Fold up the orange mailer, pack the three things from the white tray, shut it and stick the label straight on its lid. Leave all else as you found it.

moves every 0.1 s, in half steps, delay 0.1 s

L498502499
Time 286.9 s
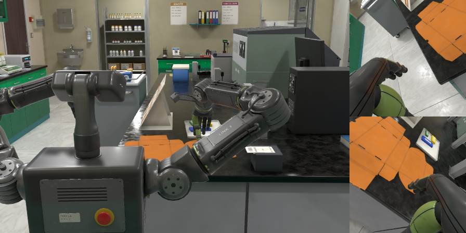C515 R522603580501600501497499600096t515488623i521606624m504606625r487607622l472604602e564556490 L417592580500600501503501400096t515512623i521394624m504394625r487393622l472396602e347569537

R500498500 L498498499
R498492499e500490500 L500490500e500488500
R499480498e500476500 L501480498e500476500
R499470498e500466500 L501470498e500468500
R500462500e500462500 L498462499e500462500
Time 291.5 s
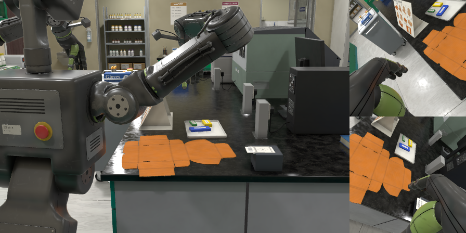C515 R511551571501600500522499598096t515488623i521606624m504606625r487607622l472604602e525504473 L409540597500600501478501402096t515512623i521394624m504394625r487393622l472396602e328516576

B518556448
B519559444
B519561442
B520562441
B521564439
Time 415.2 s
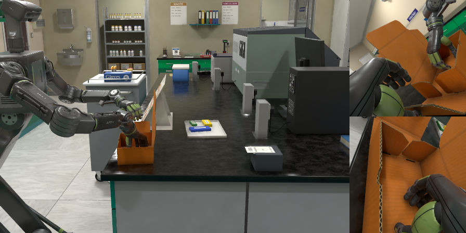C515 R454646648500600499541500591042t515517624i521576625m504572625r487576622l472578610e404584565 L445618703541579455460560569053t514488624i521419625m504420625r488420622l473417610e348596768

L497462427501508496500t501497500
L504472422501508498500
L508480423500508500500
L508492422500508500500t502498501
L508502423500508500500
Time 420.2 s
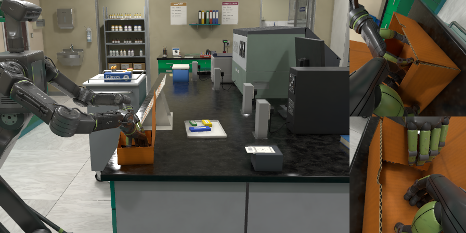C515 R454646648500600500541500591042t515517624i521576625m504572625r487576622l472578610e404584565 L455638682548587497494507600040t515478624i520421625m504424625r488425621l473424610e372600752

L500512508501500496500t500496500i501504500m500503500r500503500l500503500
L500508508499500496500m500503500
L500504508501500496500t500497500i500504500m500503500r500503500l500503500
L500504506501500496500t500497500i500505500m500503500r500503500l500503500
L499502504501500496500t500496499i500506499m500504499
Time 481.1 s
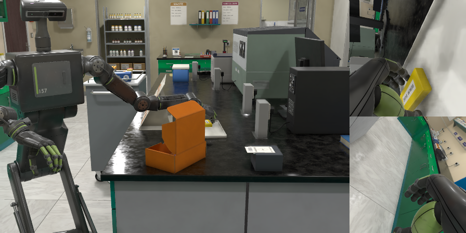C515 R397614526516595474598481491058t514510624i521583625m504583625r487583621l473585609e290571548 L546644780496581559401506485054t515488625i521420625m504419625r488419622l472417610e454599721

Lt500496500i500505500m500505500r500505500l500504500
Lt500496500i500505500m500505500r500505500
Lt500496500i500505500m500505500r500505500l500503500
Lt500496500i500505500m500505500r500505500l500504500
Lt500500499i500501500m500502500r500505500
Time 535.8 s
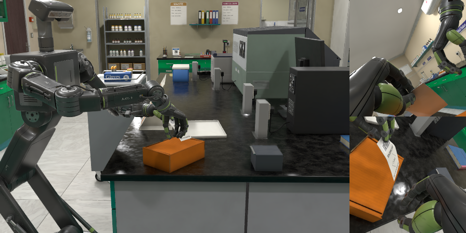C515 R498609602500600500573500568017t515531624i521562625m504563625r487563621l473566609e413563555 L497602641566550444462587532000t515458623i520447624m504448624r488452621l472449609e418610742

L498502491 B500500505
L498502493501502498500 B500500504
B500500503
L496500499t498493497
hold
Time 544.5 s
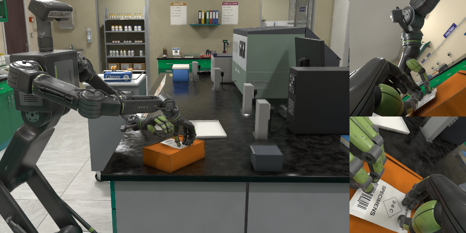C515 R507628631500600500572500569018t515532624i521564625m504564625r487564621l473567609e424571578 L488620647565550443467586539016t515469624i521437626m503438625r488437622l472435609e418603753

R454498531500500500500t499491502 L459488537502500501500t500506500i500494499m501493500r500493500l500493500
R459504529t501494501 L467480547510500511500t500518500i500482499m501486500r500483500l500485500
R477512517t501500499 L477474554517500521500i500483500m500485500r500485500l501487500
R490520506t502503499 L484472554520500526500m500488500r500489500l501490500
R494528500t504505499 L486476554522500527500t500504500l500494500
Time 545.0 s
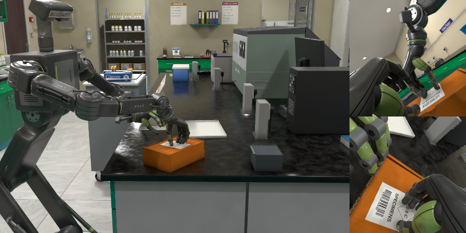C515 R500627636500600500572500569029t511522625i521566625m504566625r487566621l473568609e423572575 L480615659559561448459579546047t515485624i521421625m504424625r488422622l473422609e416589767

R496532501t505506499 L485478556523500529500
R496536501t505507499 L487478559523500529500
Rt506509499 L489478557521500528500
Rt506506499 L489480555521500528500
Rt505511499i499497500m500499500 L488480555521500528500
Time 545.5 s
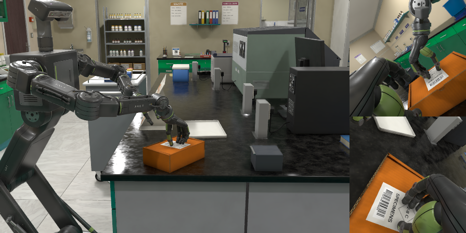C515 R500628636500600499572501569029t511522624i521566625m504566625r487566621l473568609e423572576 L476609675541584463441555560052t515487624i521419625m504419625r488419622l472417609e417564779

Rt505517497i499494499m500497500 L488480553520500526500
Rt505521496i499493498m500496499 L494488531512500518500
Ri500494498
L502504501501500502500
Rt505517496i500499500
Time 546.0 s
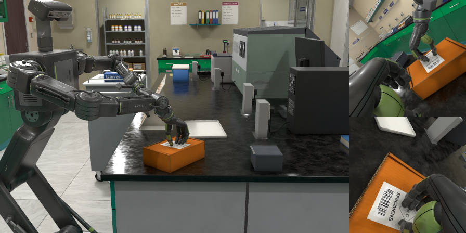C515 R500628636500600498572501569018t512527623i521558623m504562624r487566621l473568609e423572575 L473605684527592473434538565052t515487624i521419625m504419625r488419622l472417609e414556782

Rt503499502i500507503m500504502
R498532501i500508502m500506502
Rt503493503i500509502m500507503 L502502499
R494526498t504490502i501511501m500509502r500503500l500503500
R494514498t504489502i501510501m500509502
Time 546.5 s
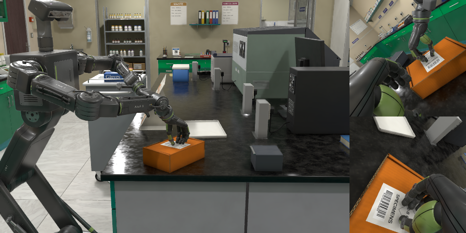C515 R500628637501600500572500569018t513531623i521564625m504564624r487566621l473569609e423572575 L473606685527593474434538565052t515487624i521419625m504419625r488419622l472417609e414556782

R481504509t505488502m500509502r500503500e497494489
R460498527t504489502i500506501m500508502
R454500533t502494501i500499500
R469506523t498502500i500496500
R485514510t497506499m500498500
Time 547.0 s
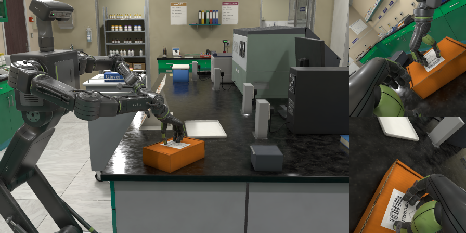C515 R494627642500600500572500569040t518518626i521573626m504574626r487570621l473571609e422572573 L473606685527593474434538565052t515487624i521419625m504419625r488419622l472417609e414556782

R493524502i500497500m500497500
R494530500t499506499m500499500
R494534498t500511498i499497499m500498499
R495534497499498504500t501515498i499495499m500497499
R497534497t502518496i499494498m500496499
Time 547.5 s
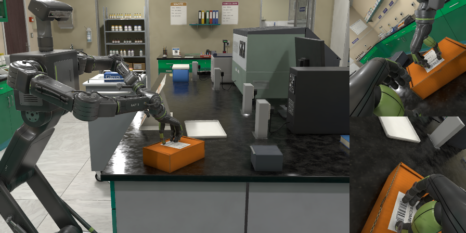C515 R493628643501600500572500569034t514521625i521568625m504572625r487570621l473571609e422572573 L473605684527593474434538565052t515487624i521419625m504419625r488419622l472417609e414556782

R499534498t502520496i500494499
Rt502518496i500497499
Rt501512498
R495522495t500501500i500502501
R493506494t499495502i500505502
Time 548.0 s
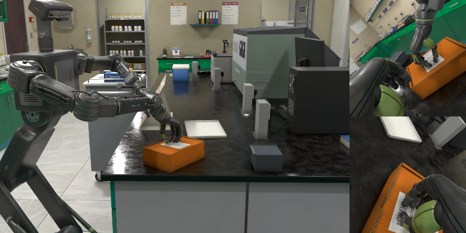C515 R493628643501600500571499570012t516537621i521560623m504568623r487570621l473571609e422573573 L473606685527593474434538565052t515487624i521419625m504419625r488419622l472417609e414556782

R493488494t499493502i500506502m501502502r500501500l500501500
R492468492t499488502i500510502m501505502r500505500l500505500
R478456473503504497500t500483502i500514501m500509501r500509500l500509500
R454464446506512491500t500483501i500513500m500510500r500510500l500510500
R437474425507518487500e435496402
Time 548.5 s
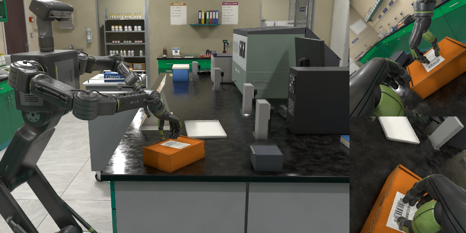C515 R490622639502600501573498568038t515522624i521574626m504576625r487576622l473578609e417570563 L474606685527593473434538565052t515487624i521419625m504419625r488419622l472417609e414556782

R432478420510518486500m500503500e422496403
R434478422510518486500
R435478425509518488500
R435478427509518488500
R435478425508518486500
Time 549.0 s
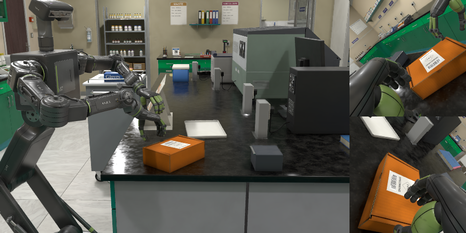C515 R473615618516598508583482553051t515514624i521580625m504580625r487581621l473583609e393570540 L473606684527593474434538565052t515487624i521419625m504419625r488419622l472417609e414556782

R435478425507518487500
R437478425509518488500
R438480423510518486500
R438480423510518486500
R451484443507514489500
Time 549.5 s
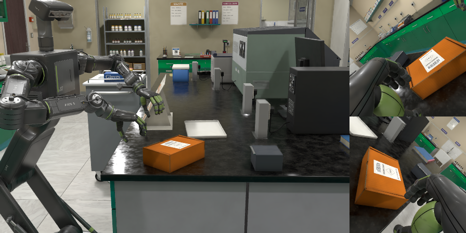C515 R456608596531594512587466536051t515514624i521580625m504580625r487581621l473583609e362564527 L473606684527593474434538565052t515487624i521419625m504419625r488419622l472417609e414556782

R476494475
hold
R502502501
hold
hold
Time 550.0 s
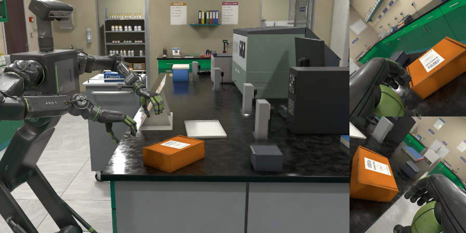C515 R452606591535593513587463531051t515514624i521580625m504580625r487581621l473583609e357562527 L473606684527593474434538565052t515487624i521419625m504419625r488419622l472417609e414556782

hold
hold
hold
hold
hold
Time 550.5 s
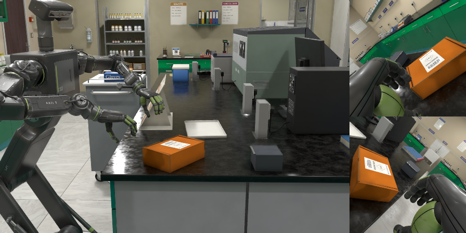C515 R452606591535593513587463531051t515514624i521580625m504580625r487581621l473583609e357562527 L473606684527593474434538565052t515487624i521419625m504419625r488419622l472417609e414556782

hold
hold
hold
hold
hold
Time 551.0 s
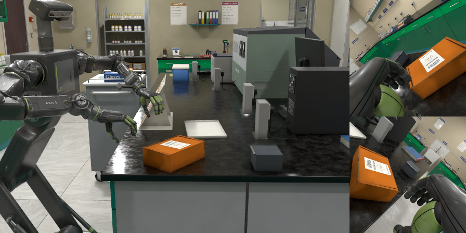C515 R452606591535593513587463531051t515514624i521580625m504580625r487581621l473583609e357562527 L473606684527593474434538565052t515487624i521419625m504419625r488419622l472417609e414556782

done
